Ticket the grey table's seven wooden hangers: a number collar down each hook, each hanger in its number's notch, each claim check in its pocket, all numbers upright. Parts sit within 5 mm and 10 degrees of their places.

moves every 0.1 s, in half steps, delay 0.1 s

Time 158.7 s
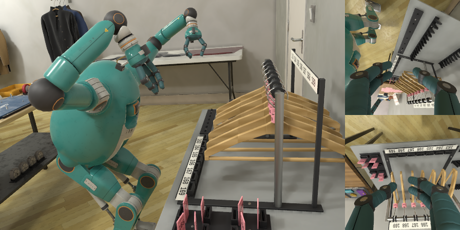C519 R481558481543589489524500597022t500480645i512519647m488519647e407548449 L527560647503584446600500505042t500530645i512471647m488471646e469549713

B505462500
B506463500
B506465500
B505467500
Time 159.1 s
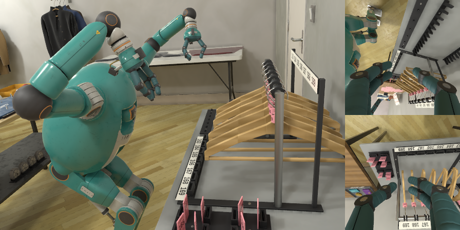C519 R479558465543589489524500597022t500480645i512519647m488519647e405548433 L525560631503584446600500505042t500530645i512471647m488471646e467549697

B505468500
B504470500
B504472500
B504474500
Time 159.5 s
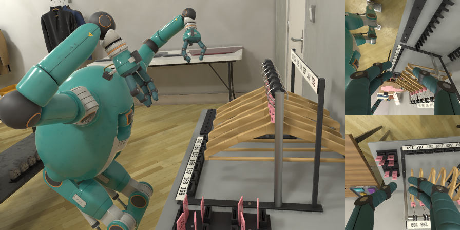C519 R477558453543589489524500597022t500480645i512519647m488519647e404548420 L523560619503584446600500505042t500530645i512471647m488471646e465549683

B504477500
B503480500
B503483501
B502485501
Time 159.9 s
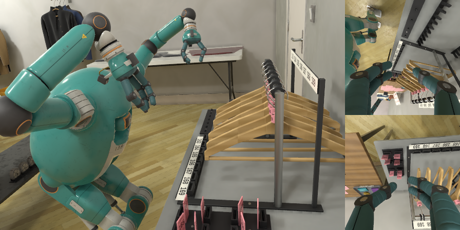C519 R476558444543589489524500597022t500480645i512519647m488519647e403548410 L522560610503584446600500505042t500530645i512471647m488471646e464549674

R501500502 B502488500
B501491499
B501495500
hold
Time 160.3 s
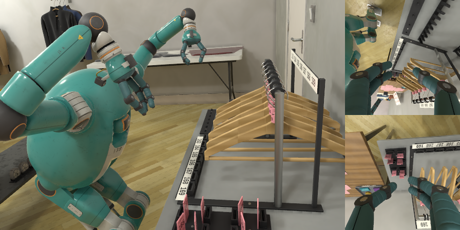C519 R476558440543589489524500597022t500480645i512519647m488519647e402548406 L522560606503584446600500505042t500530645i512471647m488471646e464549670

hold
hold
hold
hold
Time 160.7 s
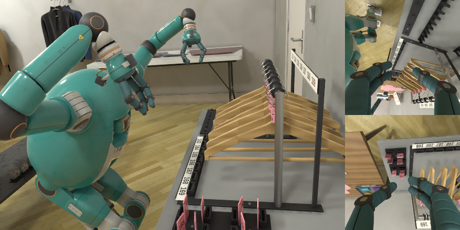C519 R476558441543589489523500597022t500480645i512519647m488519647e403548406 L522560607503584446600500505042t500530645i512471647m488471646e464549670

R504510499503508501500
R508520497505516502500
R513528495508524504500
R517534494510530503500
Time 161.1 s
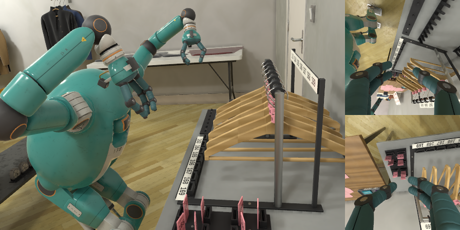C519 R478562440541591488534497594022t500480645i512519647m488519647e403547406 L522560607503584446600500506042t500530645i512471647m488471646e464549670

R517538494510534503500
R517540494510534503500
R519542493512534504500
R519542493512534504500
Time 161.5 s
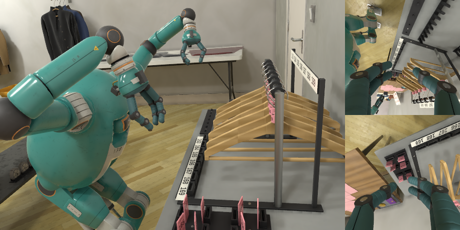C519 R481571438535593486557491582022t500480645i512519647m488519647e406547406 L522560607503584446600500506042t500530645i512471647m488471646e464549670

R519540493510536503500
R517540494510536503500
R516540492512534504500
R518542491512534504500
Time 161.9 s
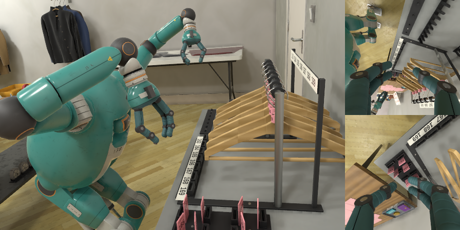C519 R486581437527595485579487560022t500480645i512519647m488519647e409547406 L522560607503584446600500506042t500530645i512471647m488471646e464549670

R519542493510534503500
R517540494510534503500
R517540494512534504500
R518540491512534504500
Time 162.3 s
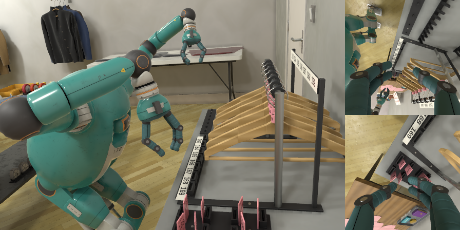C519 R489589435521597487591486539022t500480645i512519647m488519647e413548406 L522560607503584446600500506042t500530645i512471647m488471646e464549670

R518542491510536503500
R518542491510536503500
R519540493511534502500
R516540492512534504500
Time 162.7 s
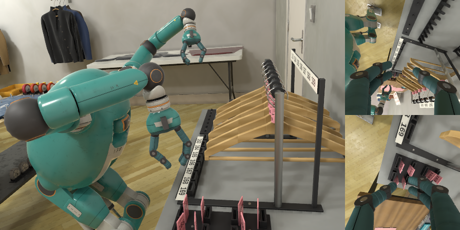C519 R493598434515598490598486511022t500480645i512519647m488519647e417549406 L522560607503584446600500506042t500530645i512471647m488471646e464549670

R514544493512534504500
R515548494510534503500
R511554496510532503500
R506556498510528503500
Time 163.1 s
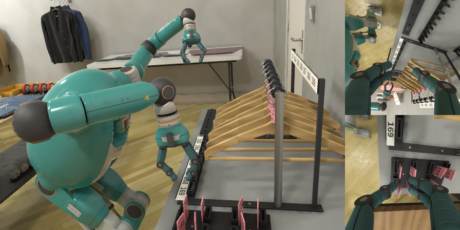C519 R496611433509599496598490482022t500480645i512519647m488519647e421551405 L522560607503584446600500506042t500530645i512471647m488471646e464549670

R501550497507522502500
R499536498504514500500
R500518500
R500504500500502500500
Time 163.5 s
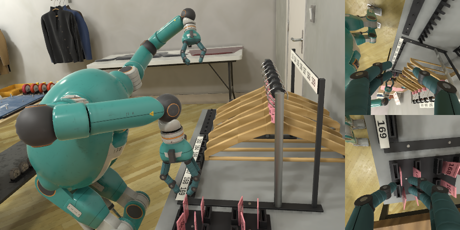C519 R496617432508600498596491473022t500480645i512519647m488519647e422553405 L522560606503584446600500506042t500530645i512471647m488471646e464549670

R500500500
hold
R500502500t500504500i500495500m500495500
R501516502t500505500
R501530504i500494500m500495500
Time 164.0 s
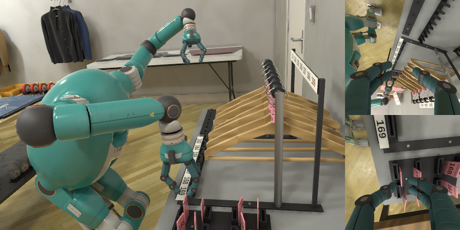C519 R496620433508600498596491473015t500483645i512516647m488516647e422553405 L522560607503584446600500506042t500530645i512471647m488471646e464549670

R501538504t500505500i500494500m500494500
R501538502t500505500i500494500m500494500
R501532502t500505500i500494500m500494500
R500522500t500505500i500494500m500494500
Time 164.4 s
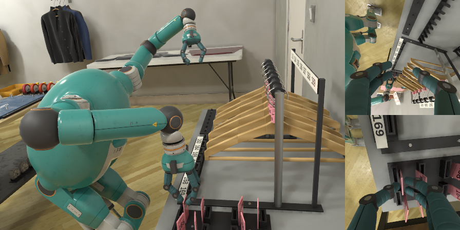C519 R497627433508600498596491473003t500489645i512509647m488510647e424555405 L522560606503584446600500506042t500530645i512471647m488471646e464549670

R498512501t500505500i500494500m500494500
Rt500501500i500498499m500498499
Rt500504498i500496498m500497498
R500496500t500508496i500494497m500494497
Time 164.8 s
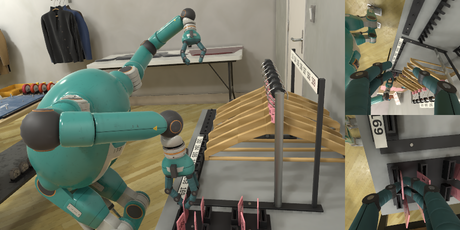C519 R496628433508600498596491473000t500490645i512507647m488508647e424555405 L522560606503584446600500506042t500530645i512471647m488471646e464549670

R502476499t500511495i500492496m500492496
R501452502t500510495
R496442523500498500500i500491496m500491496e498478505
R493444550500496500500m500492497e507478506
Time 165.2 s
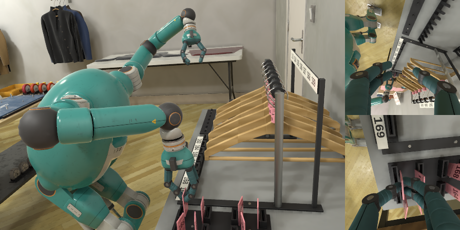C519 R496618437509600498596491474000t500491645i512507647m488507646e423553405 L522560606503584446600500505042t500530645i512471647m488471646e464549670

R492464577500496500500
R492490599500496500500
R498500610499496498500
R507500611499496496500
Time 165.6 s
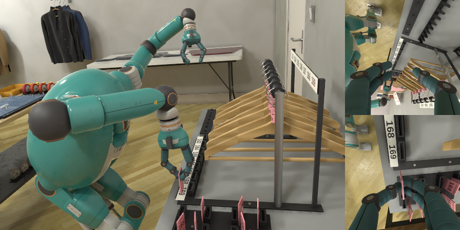C519 R495615458510599497597490477000t500491645i512507647m488507647e432551407 L522560606503584446600500506042t500530645i512471647m488471646e464549670

R515500610500498496500
R519502608500500494500e590490541
R521502608499500492500e592486551
R522502607500500494500e591486560
